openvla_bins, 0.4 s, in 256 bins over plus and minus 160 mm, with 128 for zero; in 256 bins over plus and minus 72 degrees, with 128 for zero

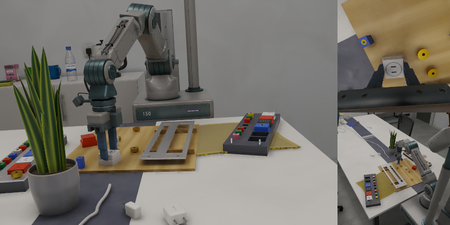R -169 110 993, 7 97 22, 36 -23 91, 41. Base. Camera 355, -7 -97 -22

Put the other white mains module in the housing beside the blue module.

147 85 124 127 118 126 72 128 128 128
